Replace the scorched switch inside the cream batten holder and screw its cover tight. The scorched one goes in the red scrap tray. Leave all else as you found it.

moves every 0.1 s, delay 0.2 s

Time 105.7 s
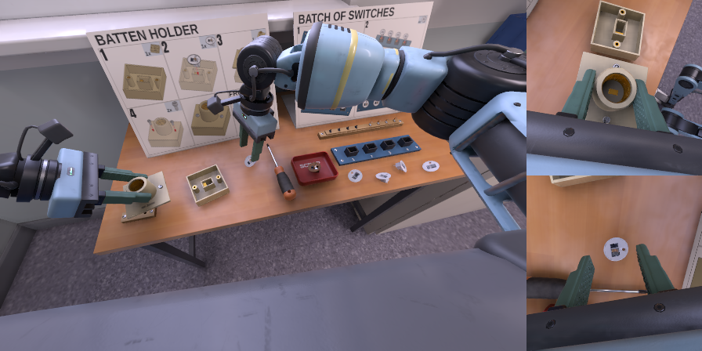C557 R491594330484598491447499585050e571538307 L437586297560574530548497412043e357538219

R500520500
R500512499
R500505500
hold
hold
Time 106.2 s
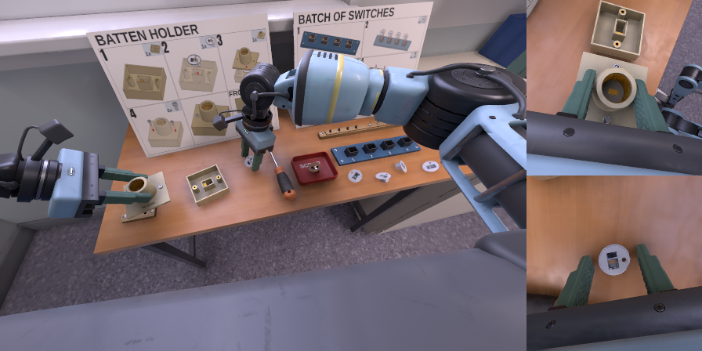C557 R491605330484598490448500586050e570543307 L437586297560574530548497412043e357538219

R500499500500500500460
R500499500500500500460
R500500500500500500460
R500500500500500500465
hold
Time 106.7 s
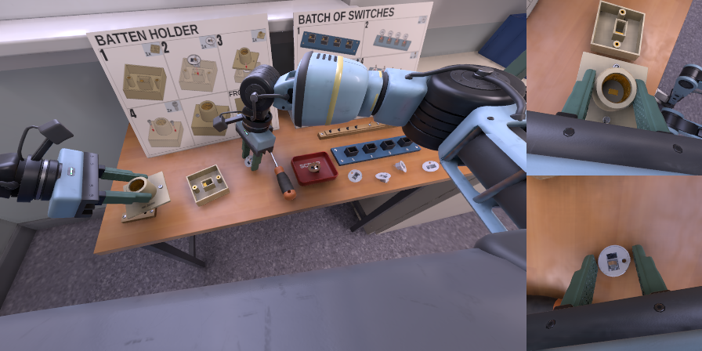C557 R491605330484598490448500586034e570543307 L437586297560574530548497412043e357538219

hold
R500493500
R499485500
R496475498499501502500
R492469494498501505500
R482474487495501510500
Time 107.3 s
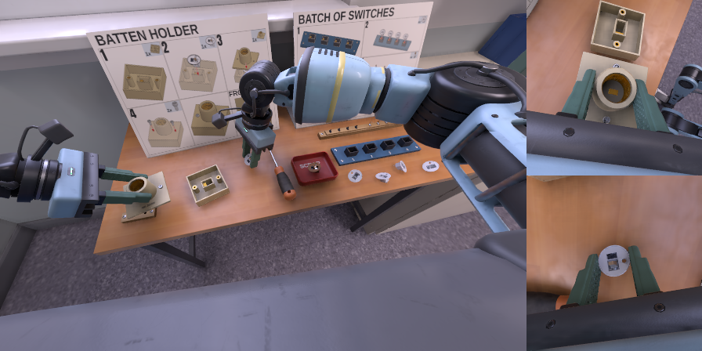C557 R490601330483598490448500586033e570541307 L437586297560574530548497412043e357538219

R472483480491501515500
R465490475489502518500
R463492474488502520500
R463494474488502521500
R466496475489502520500
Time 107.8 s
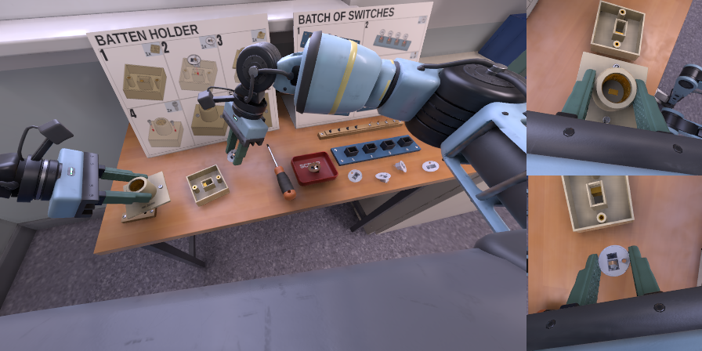C557 R477590321460589478451499587033e571546306 L437586297560574530548497412043e357538219

R474502481491502515500
R483509488494501510500
R491512494e499511498
R497510498
R500506500500500500500
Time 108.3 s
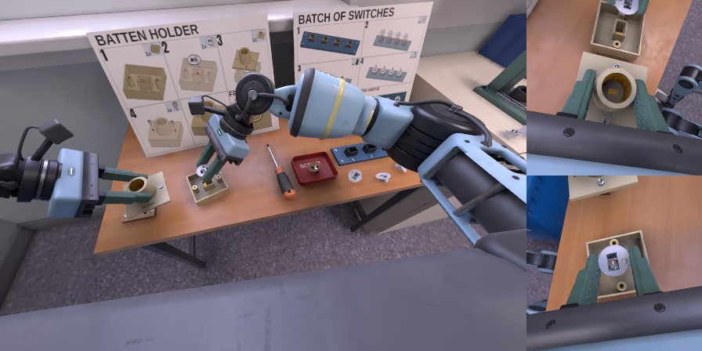C557 R463591311437571467453500588033e570557305 L437586297560574530548497412043e357538219

hold
hold
hold
R500501500
R501504501501500499500
R501506501502500498500
